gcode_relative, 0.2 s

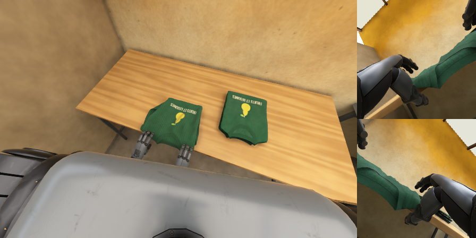R 274 2 12, 81 -18 -56, 55 -12 83, 80, tips 16 -2 123, 28 95 125, 6 95 125, -17 95 121. L 318 221 10, 81 -17 -56, -55 13 -83, 80, tips 17 2 123, 28 -95 125, 6 -96 124, -17 -95 121. Base. Head 9 62. Camera 114 10 733, 46 7 -88, 16 -99 0

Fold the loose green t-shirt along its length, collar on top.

T1 G91 G1 X4.7 Y-1.2 Z-0.3 A0.0 B0.0 C0.0 S80.6
T2 G91 G1 X4.6 Y-1.3 Z0.1
